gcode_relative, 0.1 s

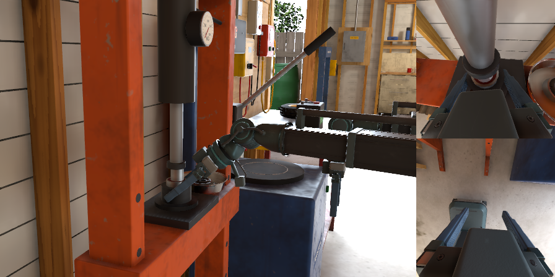R 482 -196 852, 0 0 -100, 0 -100 0, 80. L 855 81 932, 74 14 -66, 19 -98 0, 74. Camera 409 1011 1282, 35 -91 -20, -93 -36 2

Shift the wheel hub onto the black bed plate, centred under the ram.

T2 G91 G1 X0.3 Y-0.1 Z-1.2 A0.0 B0.0 C0.0 S80.0
